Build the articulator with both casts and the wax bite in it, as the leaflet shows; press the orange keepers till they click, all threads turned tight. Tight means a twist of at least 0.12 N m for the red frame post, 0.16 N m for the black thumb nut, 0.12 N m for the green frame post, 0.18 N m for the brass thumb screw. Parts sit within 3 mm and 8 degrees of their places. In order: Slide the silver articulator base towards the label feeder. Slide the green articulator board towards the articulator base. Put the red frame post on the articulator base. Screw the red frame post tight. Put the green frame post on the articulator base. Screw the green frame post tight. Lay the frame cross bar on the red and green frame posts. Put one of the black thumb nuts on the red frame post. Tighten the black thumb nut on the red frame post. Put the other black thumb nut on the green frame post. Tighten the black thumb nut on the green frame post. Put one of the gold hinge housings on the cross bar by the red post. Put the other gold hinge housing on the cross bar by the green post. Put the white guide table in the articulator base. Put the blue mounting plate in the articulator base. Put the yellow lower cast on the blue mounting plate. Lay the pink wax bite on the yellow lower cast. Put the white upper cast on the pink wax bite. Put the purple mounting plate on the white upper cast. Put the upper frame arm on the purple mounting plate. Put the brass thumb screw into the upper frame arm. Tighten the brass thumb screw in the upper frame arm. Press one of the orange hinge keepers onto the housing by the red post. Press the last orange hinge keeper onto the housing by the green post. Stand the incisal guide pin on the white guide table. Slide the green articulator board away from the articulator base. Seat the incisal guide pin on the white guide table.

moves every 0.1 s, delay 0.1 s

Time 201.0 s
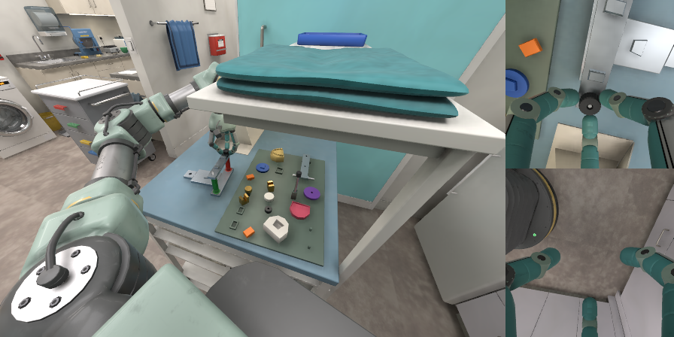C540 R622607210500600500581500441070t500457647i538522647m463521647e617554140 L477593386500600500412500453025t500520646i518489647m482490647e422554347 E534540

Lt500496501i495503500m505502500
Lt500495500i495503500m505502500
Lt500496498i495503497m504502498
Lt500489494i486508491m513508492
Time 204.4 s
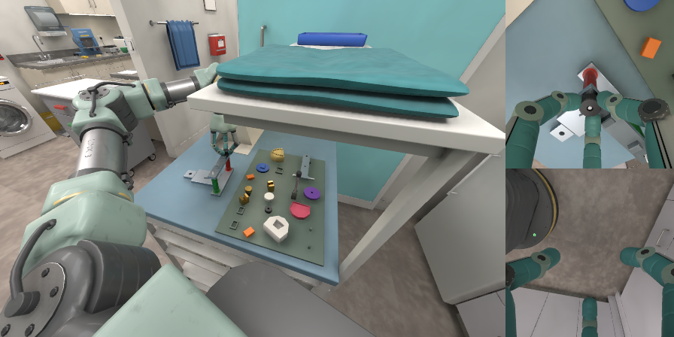C540 R622607210500600500581500441070t500457647i538522647m463521647e617554140 L477593386500600500585500447018t500517646i513489646m484495646e420540344 E534540

L499498499500569500500t500484492i484519487m525505487
L499499499500495500500t500483491i484521486m527504486
L499499499i486522487m528502486
Li487524487m528501486
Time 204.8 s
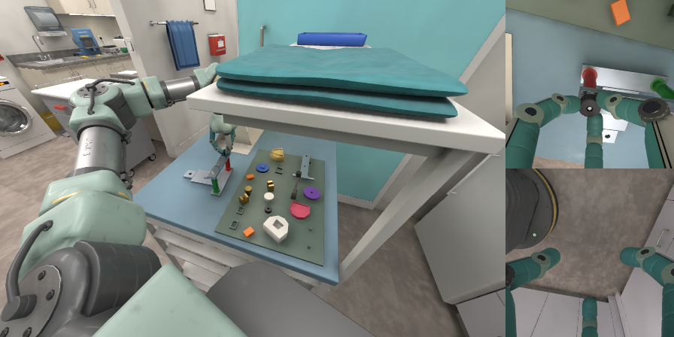C540 R622607210500600500581500441070t500457647i538522647m463521647e617554141 L477593386500600500548500412017t500517646i511488646m483497646e420539344 E534540

hold
Li482520485m525505486
hold
L501499500500505500500
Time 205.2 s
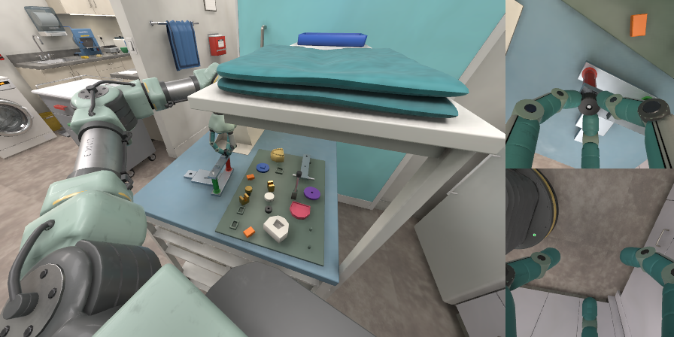C540 R623607211500600500581500441070t500457647i538522647m463521647e617554141 L477593386500600500569500427017t500517646i515491647m486493646e420540344 E534540

L501499500500511500500
L501499500500516500500
L500499500500518500500
L500499500501518500500i482521485m525504486
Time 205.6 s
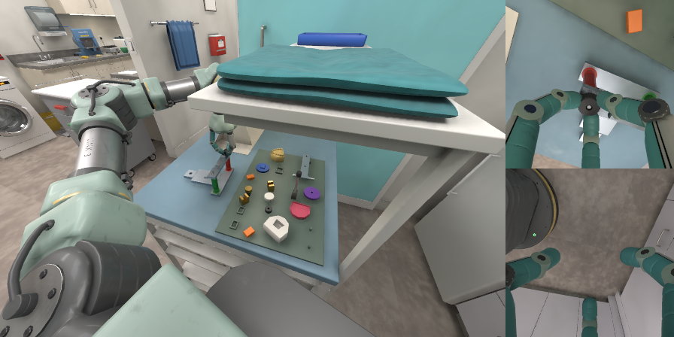C540 R623607211500600500581500441070t500457647i538522647m463521647e617554141 L477593386500600500560500420017t500517646i514490646m486494646e420539344 E534540

L500499499501518500500
L500499499501516500500
L499499499500500500500i484523485m526501486
hold
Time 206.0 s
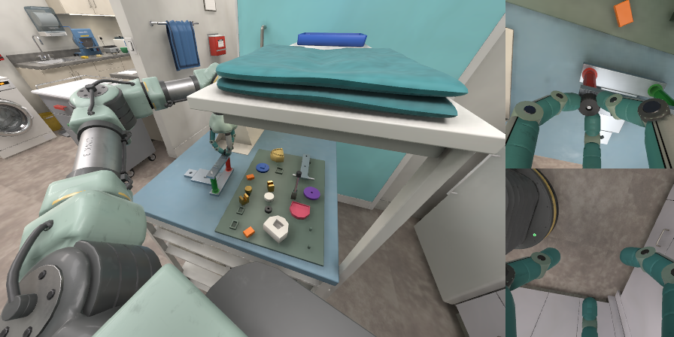C540 R622607211500600500581500441070t500457647i538522647m463521647e617554141 L477593386500600501545501411017t500517646i513489646m485495646e420539344 E534540

Li485525485
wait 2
Lt499484492i483523485m525502487
Lt500492496i491509494m511503495
Lt500501500i500500501m500500501
Lt500502500i502500500m499499500
Lt500502500i503500500m498498500
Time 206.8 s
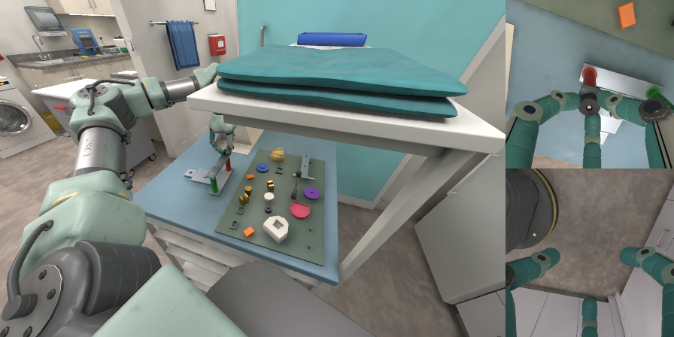C540 R622607210500600500581500441070t500457647i538522647m463521647e617554141 L477593386500600500551500414020t500518646i514488647m484495646e420539344 E534540

Lt500502499i503500499m499497499
Lt500502500
hold
hold
L500493499
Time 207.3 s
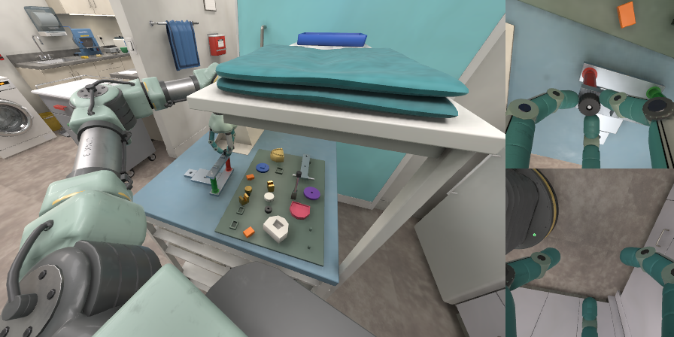C540 R622607210500600500581500441070t500457647i538522647m463521647e617554141 L477593386500600500550500414024t500520646i517488646m483492646e420539344 E534540

L500485499t500502500i501499500m499500500
L504478492499495497500t500502500i502500500m497497500
L510477480497487494500i503500501m497497501
L522490466496478491500t500502501m498497501
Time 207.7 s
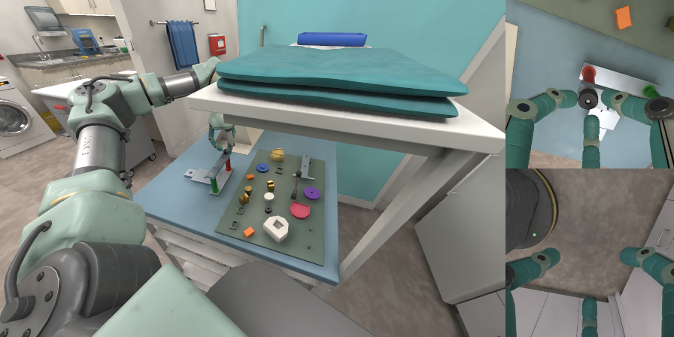C540 R622607210500600500581500441070t500457647i538522647m463521647e617554140 L478589384501600500552499415028t500522646i518487646m481491646e420538344 E534540

L533511455497470490500m499498501
L542530447499465492500e497527504
L545538443501461495500e508537510
L548537440502460498500e524536516
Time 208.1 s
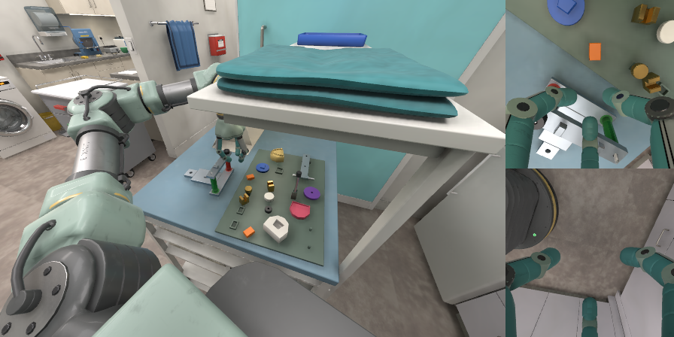C540 R622607210500600500581500441070t500457647i538522647m463521647e617554141 L489593370511599500577491437031t500524647i520488647m480489647e418542343 E534540

L549532436502459501500
L549525434500460504500
L547518433496461506500
L539515443494467507500
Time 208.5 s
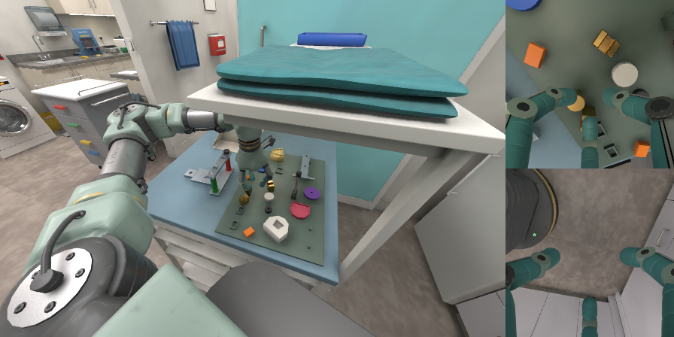C540 R622607210500600500581500441070t500457647i538522647m463521647e617554141 L506604349507600506597494478031t500524647i520488647m480489647e429551349 E534540

L527516460494476505500
L514514477495486504500
hold
L500503496
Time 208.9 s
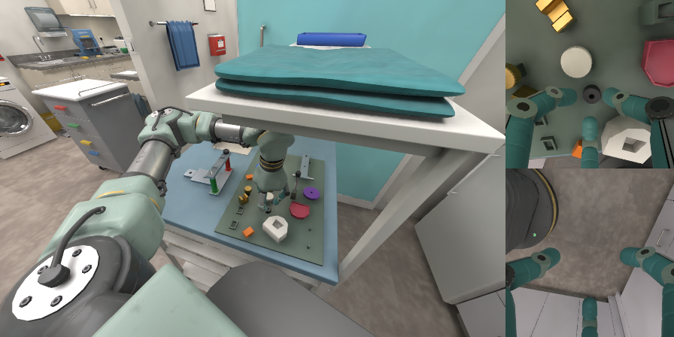C540 R622608210500600500581500441070t500457647i538522647m463521647e616554141 L514609336500600501600500505031t500524647i520488647m480489647e446555354 E534540

hold
hold
L499499500
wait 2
L498499501
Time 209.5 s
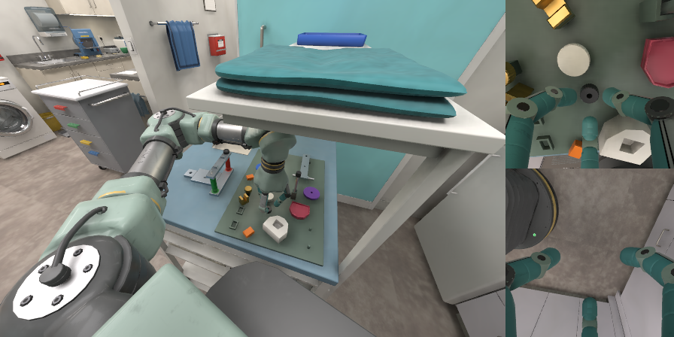C540 R622607210500600500581500441070t500457647i538522647m463521647e616554141 L514610335499600500600501506031t500524647i520488647m480489647e447556354 E534540

hold
hold
hold
L498506500
L498512500
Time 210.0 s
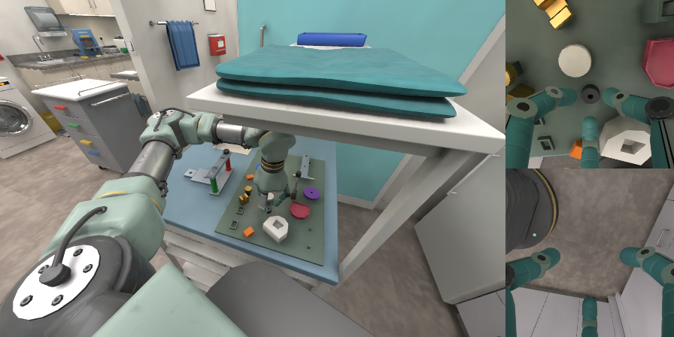C540 R622607210500600500581500441070t500457647i538522647m463521647e616554141 L514610336499600500600501506031t500524647i520488647m480489647e447556354 E534540

L498516500
L499515500
L499510500
hold
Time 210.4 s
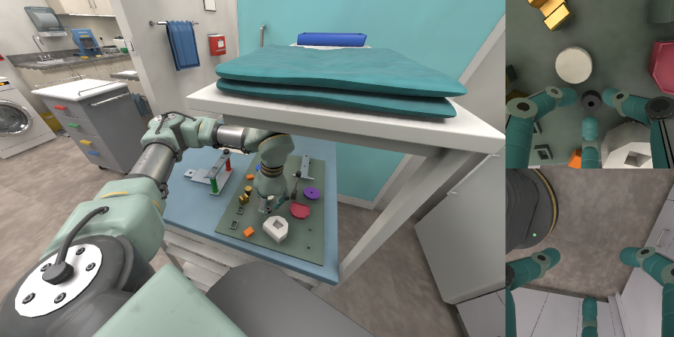C540 R622607210500600500581500441070t500457647i538522647m463521647e616554141 L514614336499600500600501506031t500524647i520488647m480489647e447559354 E534540

hold
Lt500495500i496503500m504502500
Lt500494500
Lt500494500i495504500m505502500
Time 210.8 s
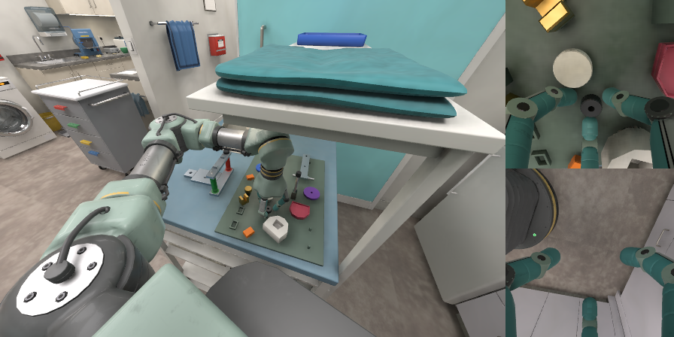C540 R622607210500600500581500441070t500457647i538522647m463521647e616554141 L514616336499600500600501506030t500523647i520488647m480489647e447560354 E534540

L499500499t500494500i495503500m505503500
Lt500498499i498501499m502501499
Lt500495497i494504496m506504496
Lt500491495i488507493m511507493
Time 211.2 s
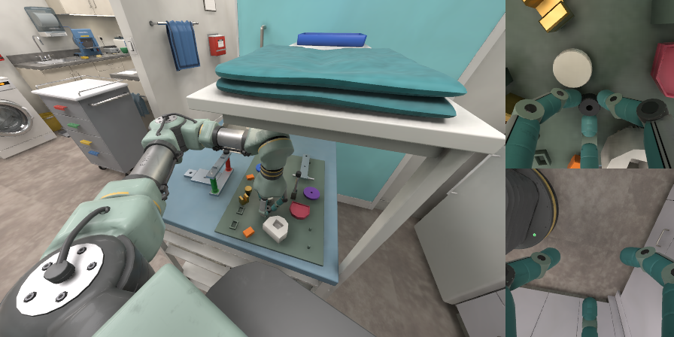C540 R622607210500600500581500441070t500457647i538522647m463521647e616554141 L514616336499600500600501506021t500518647i516491648m484490647e447560354 E534540

Lt500489495i487508493m513508493
hold
L498499500
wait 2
L499493500
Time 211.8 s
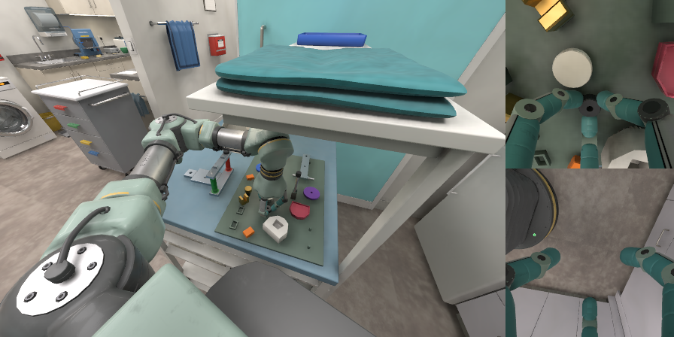C540 R622607210500600500581500441070t500457647i538522647m463521647e616554141 L514616336499600500600501506018t500517646i515492646m485491646e446560354 E534540

L498487501500498499500
L495480508498490495500
L488476517495480491500
L477475528492468490500
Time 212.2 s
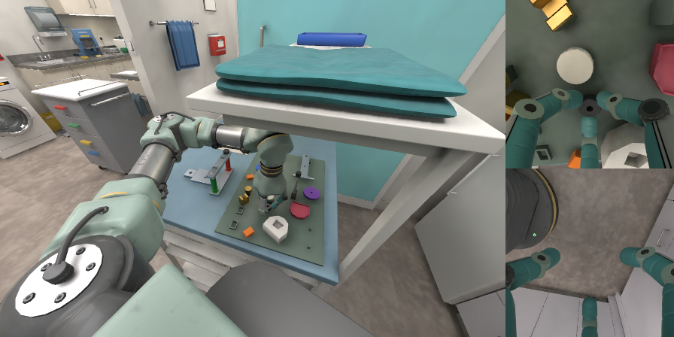C540 R622607210500600500581500441070t500457647i538522647m463521647e616554141 L514613336501600499600499508018t500517646i515492646m485491646e445559354 E534540

L466474535491460491500
L456473536492455495500
L451472532494453499500
L448471525496452504500
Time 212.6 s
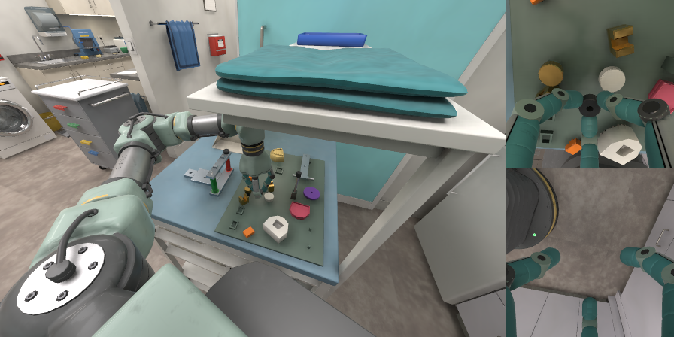C540 R622607210500600500581500441070t500457647i538522647m463521647e617554141 L505605347513599493587492548018t500517646i515492646m485491646e429559350 E534540

L447470519498452507500
L445470514500452509500
L445470510501453509500
L446472506501455509500
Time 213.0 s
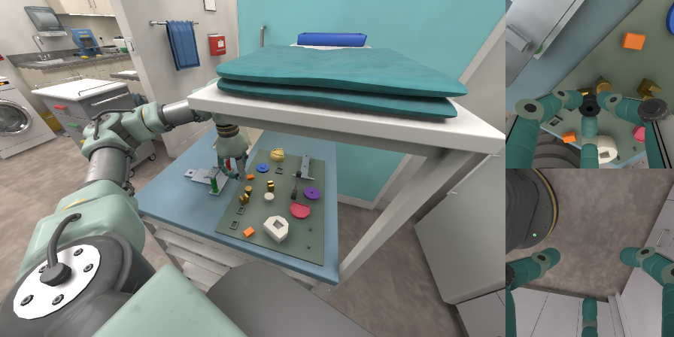C540 R622607210500600500581500441070t500457647i538522647m463521647e617554141 L488595355510599496548498588018t500517646i515492646m485491646e415555343 E534540

L451476503500459508500
L463489500500469506500
L477502499500481504500
L489507499500491502500
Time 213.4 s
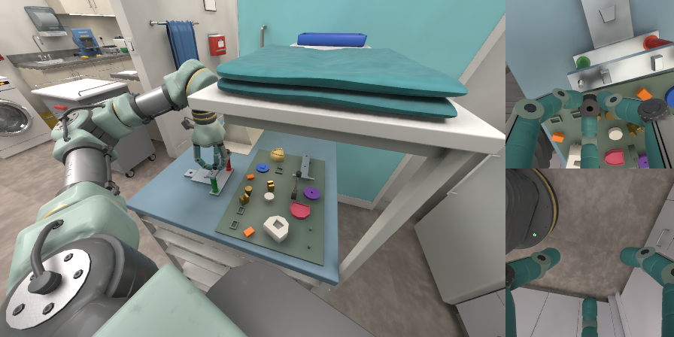C540 R622607211500600500581500441070t500457647i538522647m463521647e617554141 L471587357502600500502500600018t500517646i515492646m485491646e406551338 E534540

hold
hold
hold
hold
hold
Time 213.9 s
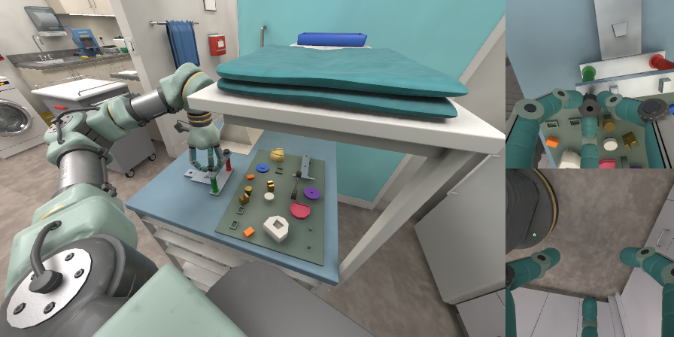C540 R622607211500600500581500441070t500457647i538522647m463521647e617554141 L468589356500600500494500600018t500517646i515492646m485491646e404552336 E534540

L500499498
Li487506494m511508494
hold
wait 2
L500501499
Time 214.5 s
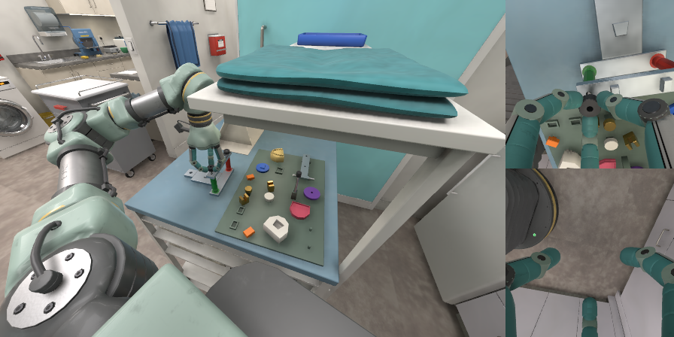C540 R622607211500600500581500441070t500457647i538522647m463521647e617554141 L469589356500600500494500600018t500517646i514491646m485491646e404552336 E534540

L499502498
L499504498
L499505499
L499505499
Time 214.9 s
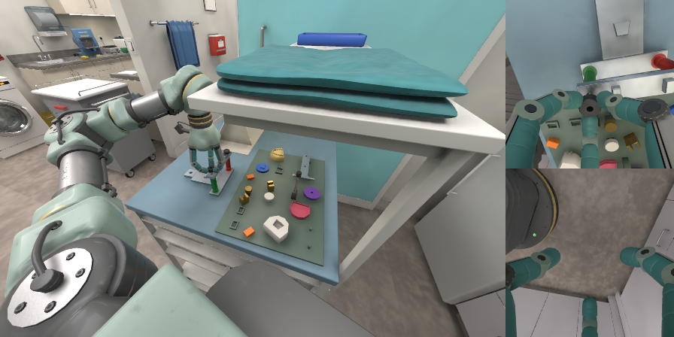C540 R622607211500600500581500441070t500457647i538522647m463521647e617554141 L468590356500600500494500600018t500517646i514491646m485491646e404552336 E534540

L500505499
L499505499
L499505499
hold
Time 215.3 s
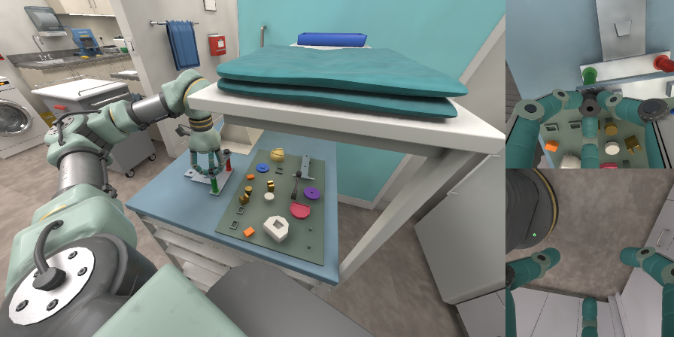C540 R622607211500600500581500441070t500457647i538522647m463521647e617554141 L469592356500600500494500600018t500517646i514491646m485492646e404553336 E534540

L500502499i489507494m512507494
L500499499
hold
hold
hold
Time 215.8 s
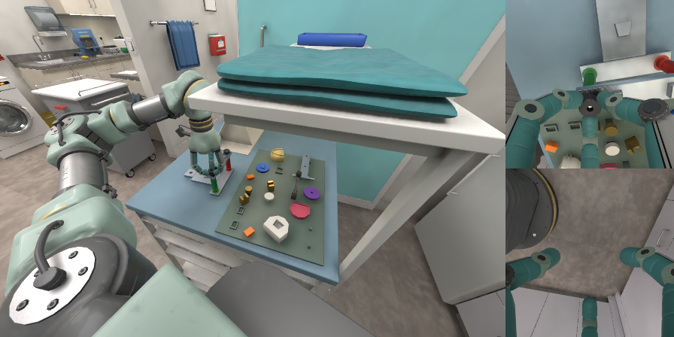C540 R623607211500600500581500441070t500457647i538522647m463521647e617554141 L469593356500600500494500600018t500517646i514492646m485491646e404553336 E534540

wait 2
L500499499500522500500
L500499499500544500500
L500499499500562500500
L500500499500568500500
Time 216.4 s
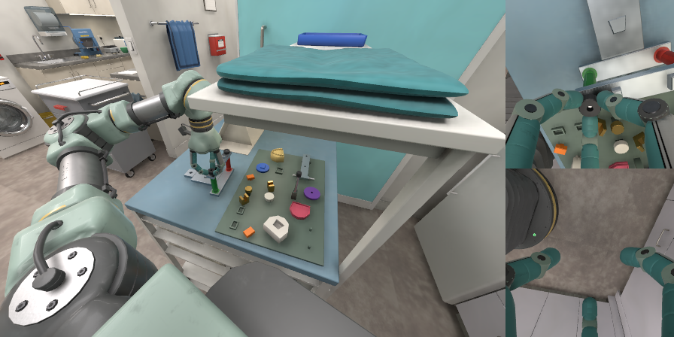C540 R623607211500600500581500441070t500457647i538522647m463521647e617554141 L469593356500600500513500599018t500517646i514492646m485491646e404553336 E534540

L500500499500569500500
L500500499500569500500
L499500499500569500500
L499500499500569500500
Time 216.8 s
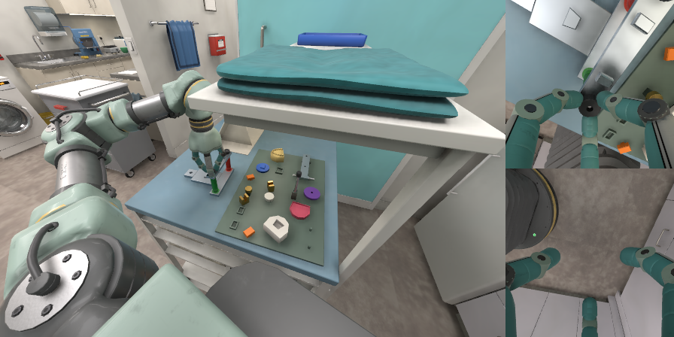C540 R623607211500600500581500441070t500457647i538522647m463521647e617554141 L469593356500600500580500561018t500517646i515492646m485491646e404552336 E534540

L499500499500569500500
L499500499500569500500
L499500499500569500500
L499500499500569500500
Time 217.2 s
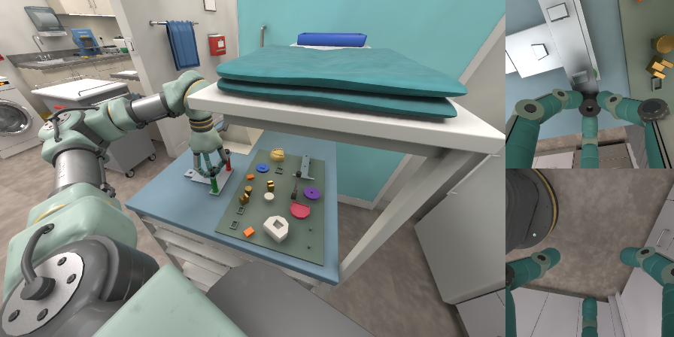C540 R622607211500600500581500441070t500457647i538522647m463521647e617554141 L469593356500600500599500485018t500517646i514491646m485491646e403551336 E534540

L499500499500569500500
L499500499500569500500
L499500499500569500500
L499500499500569500500t500492497i491506496m509505496
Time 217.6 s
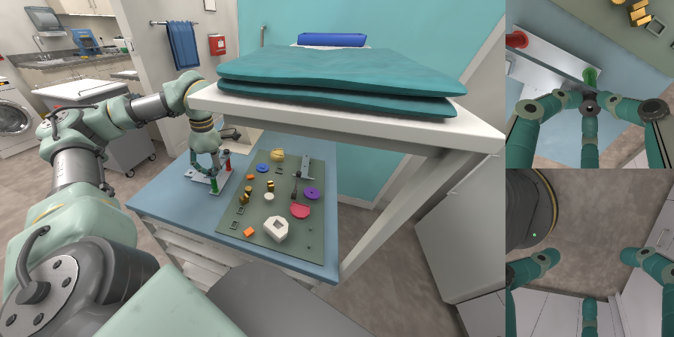C540 R622607211500600500581500441070t500457647i538522647m463521647e617554141 L469593356500600500559500419018t500517646i514491646m485491646e403550335 E534540

L499500499500569500500t500497499i497502499m503502499
L499501499500565500500t500501500i501500500m499500500
L499501499500546500500t500502500i502499500m498499500
L499501499500525500500t500502500
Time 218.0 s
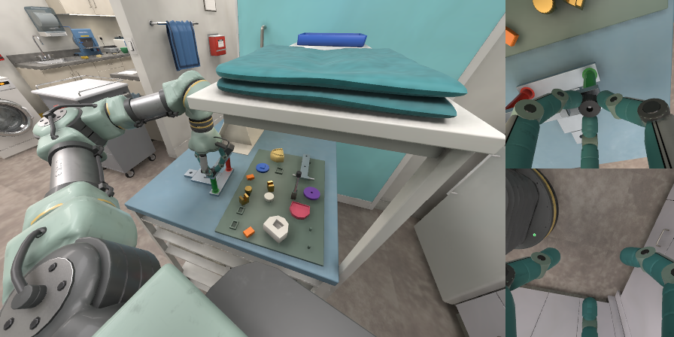C540 R622607211500600500581500441070t500457647i538522647m463521647e617554141 L469593356500600500484500401020t500518647i515491646m484491646e403549335 E534540

hold
hold
hold
hold
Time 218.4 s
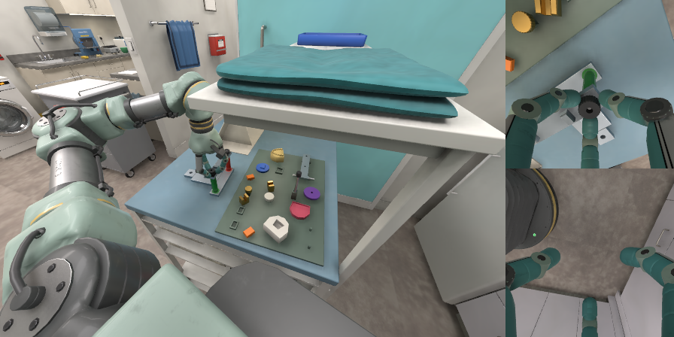C540 R622607211500600500581500441070t500457647i538522647m463521647e617554141 L469593356500600500462500407024t500520647i517490646m482490646e403548335 E534540

L499491500500497500500e501493500
L499485500500490500500
L499485500500472500500
L499491499500452500500m501500500
L500496499500438500500t500501500i501500500
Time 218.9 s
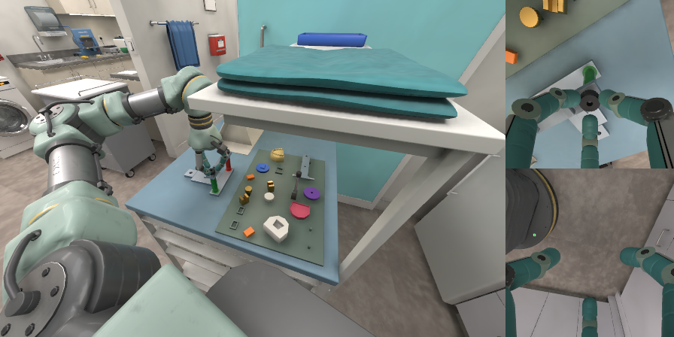C540 R622607211500600500581500441070t500457647i538522647m463521647e617554141 L468590356500600500473500404024t500520647i517490646m482490646e403547335 E534540

L500499499500432500500m500499500
L500499499500431500500m499500500
L499499499500431500500
L499499499500431500500m499500500
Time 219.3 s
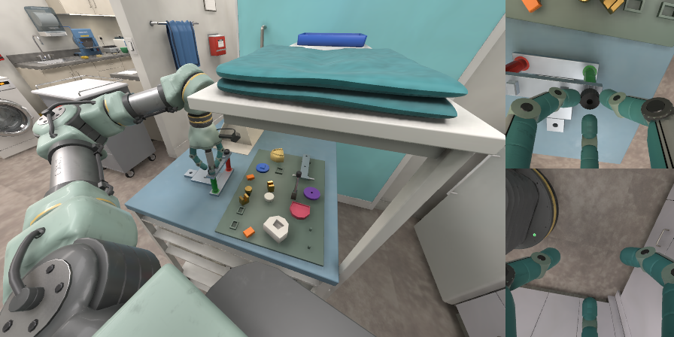C540 R622607211500600500581500441070t500457647i538522647m463521647e617554141 L469590356500600500545500411025t500520647i518490646m483490646e404548335 E534540

L499499499501430500500
L499499499501430500500
L499499499500430500500
L499499499500430499500
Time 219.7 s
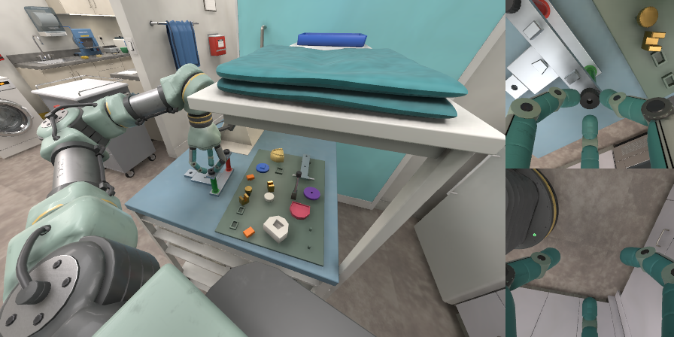C540 R622607211500600500581500441070t500457647i538522647m463521647e617554141 L469589356500600500596500471025t500520647i518490646m482490646e404549336 E534540

L499499500500430500500
L500499499500431500500
L500499499500431500500
L500499499500431500500
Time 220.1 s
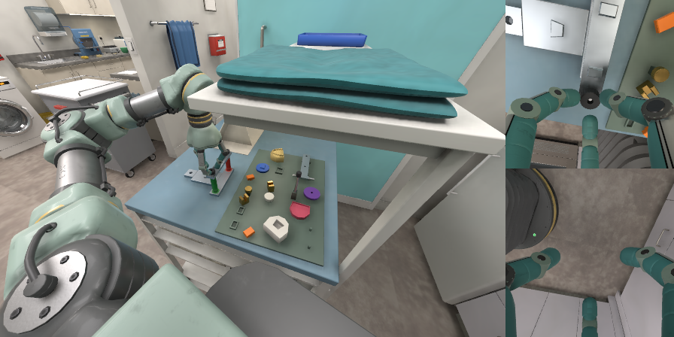C540 R622607211500600500581500441070t500457647i538522647m463521647e617554141 L469590356500600500587500549025t500520647i518490646m482490646e404551336 E534540

L499499499500430500500
L499499499500430500500
L499499499500430500500e502501501
L500499499500431500500
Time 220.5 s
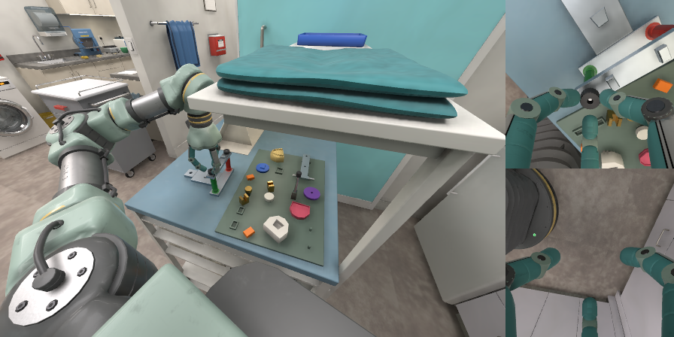C540 R622607211500600500581500441070t500457647i538522647m463521647e617554141 L468590356500600500526500597025t500520647i518490646m482490646e405553337 E534540

L500498499500431500500
L499499499500430500500
L499499499500430500500
L499499500500430500500
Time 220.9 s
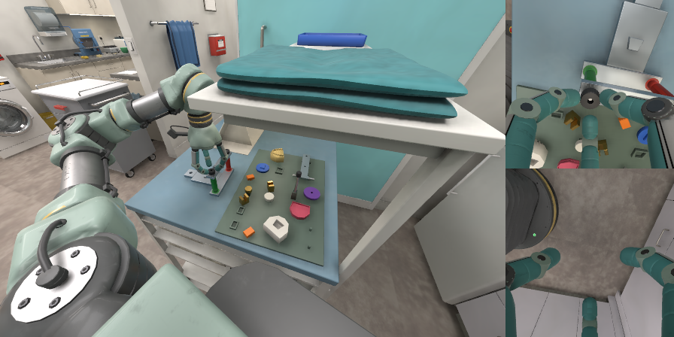C540 R622607211500600500581500441070t500457647i538522647m463521647e617554141 L469589356500600500448500586025t500520647i518490646m482490646e405554337 E534540

L500499499500431500500
L500499500500430500500
L499499499500430500500e502504500
L499499499500430500500e500500499
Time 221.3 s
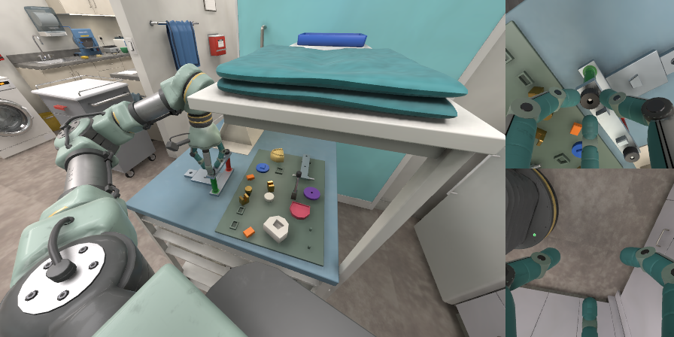C540 R622607211500600500581500441070t500457647i538522647m463521647e617554141 L469589356500600500402500522025t500520647i518490646m482490646e406556338 E534540

L499499499500431500500
L499499499500431500500
L499500499500433500500
L499505500500447500500
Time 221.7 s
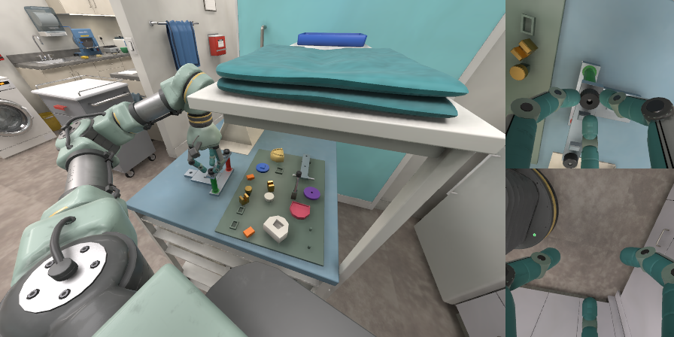C540 R622607211500600500581500441070t500457647i538522647m463521647e617554141 L469589356500600500417500445025t500520647i518490646m482490646e406557338 E534540

L499510499500464500500
L499510499500481500500
hold
hold
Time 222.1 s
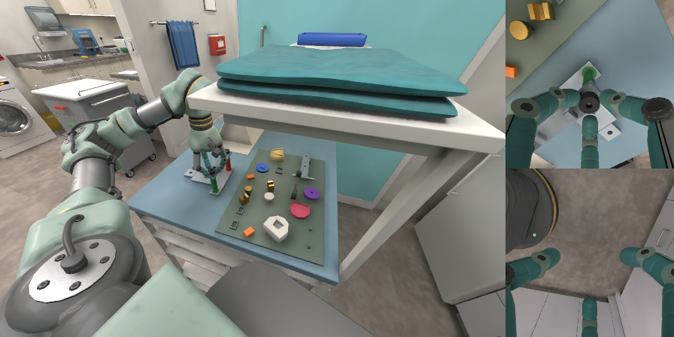C540 R622607211500600500581500441070t500457647i538522647m463521647e617554141 L468592356500600500454499411025t500520647i518490646m482490646e406560338 E534540

Lt500496500i496502500m503501500
Lm504502500
Li499500500
Lt500498499i496502498m503501499
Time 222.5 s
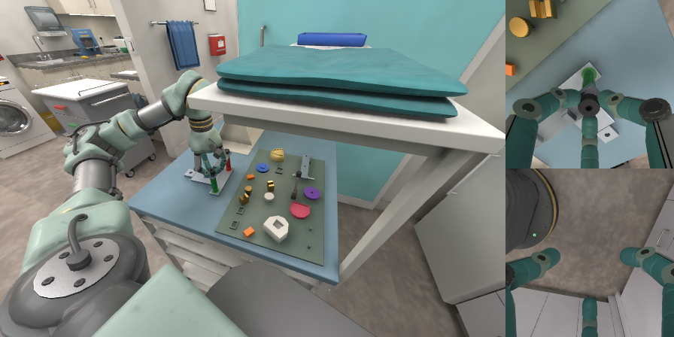C540 R622607211500600500581500441070t500457647i538522647m463521647e617554141 L468593356500600500456500410022t500518647i517491647m483490646e406561338 E534540

Lt500494497i491505495m507504496
Lt500493496i490506494m508505495
Li490506495
hold
Li491505496
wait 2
L500498499500523500500
L500498499500546500500
